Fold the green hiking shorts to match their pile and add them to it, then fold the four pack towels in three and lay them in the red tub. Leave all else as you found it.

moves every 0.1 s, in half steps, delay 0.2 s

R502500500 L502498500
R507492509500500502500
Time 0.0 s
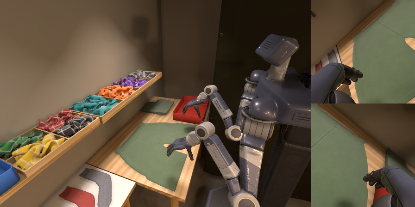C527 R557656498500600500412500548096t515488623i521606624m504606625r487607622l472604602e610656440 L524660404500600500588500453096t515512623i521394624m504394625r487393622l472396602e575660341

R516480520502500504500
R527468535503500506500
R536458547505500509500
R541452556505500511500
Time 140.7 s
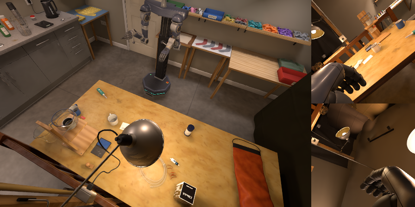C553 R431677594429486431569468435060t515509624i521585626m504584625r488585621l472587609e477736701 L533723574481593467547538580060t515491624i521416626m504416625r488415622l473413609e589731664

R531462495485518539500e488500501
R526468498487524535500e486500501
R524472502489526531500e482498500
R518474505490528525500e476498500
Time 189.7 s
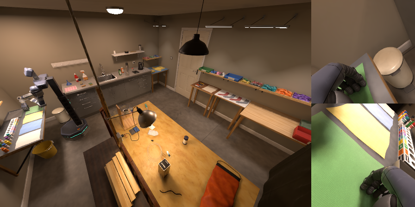C538 R000836630499600499562500422057t511511624i521583625m504583625r488583622l472585609e000771688 L000836658499600501562501421055t512488624i521417625m504418625r487417622l473415609e007784601

L508506503t506497500
Rt509504500 Lt505498500
Lt505499500
Rt508503500 L507508501
R509506501 L506508499t504500501
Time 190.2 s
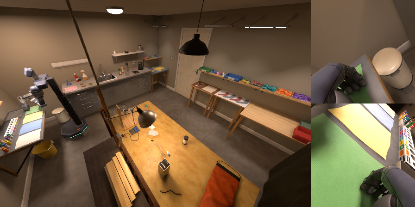C538 R000836630500600499562500422055t515513624i521583625m504582625r488583622l472585609e000771689 L000836659499600501562501421053t516486624i521417625m504418625r487417622l473415609e008784601

R508508499 L507508497t504501501m501499500
R509508496t507502501 L509510496
R509508496t506502501 L508510494t504503500
R508510494 L508512494t503504500m500501500
Rt505504500 L508512494t503506500
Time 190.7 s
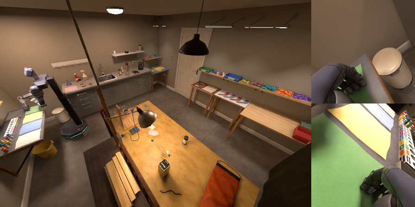C538 R000836630500600499562500422056t517511625i521583625m504582625r488583622l472585609e000771688 L000836658499600501562501421052t516484625i521417625m505417625r487417622l473415609e008784600

R507512497t504505500 L508512492t502507501
R507512495t503506500 L508512492t502508501m499501500
R508512494 L507512491t501510501
R508512494t502508499 L507514491t501512501
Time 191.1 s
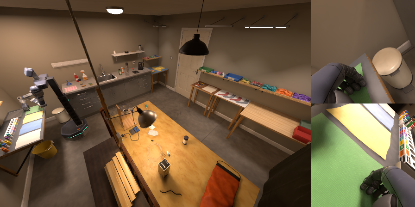C538 R000836629499600500562500422058t518509625i521583625m504582625r488583622l472585609e000771688 L000836658499600501562501421050t517482624i521417625m505418625r487417622l473415609e008784600

R508512492t501509499 L509514490t500514500
R507512491t500510500 L510514487t499515500
R507510491t500511500i500501501m499503501 Lt498517500
R509510490t499512500 L508512488t497516500
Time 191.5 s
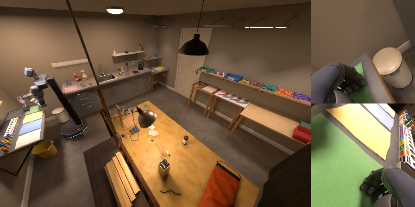C538 R000836628500600500562500422059t518507624i521581625m504580625r488583622l472585609e000771687 L000836657499600501562501421049t518482624i521417625m504418625r487417622l473415609e009785599

R508510488t498513500m500504501 L508512488t497516500
R506510489t498513499i499504500 L506512489t496515500
R506510489t497513499i499506500 L506510489t496513499
R508508488t496513499 L508510488
